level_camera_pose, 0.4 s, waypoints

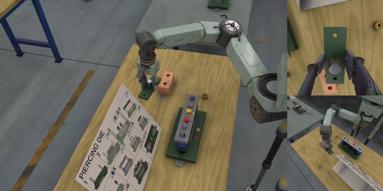R -51 935 931, -1 100 0, -88 -1 47, 47. Base. Camera 1048, -6 73 68, 100 8 0
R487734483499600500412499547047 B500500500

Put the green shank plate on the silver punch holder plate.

R510715452499600499407500536038
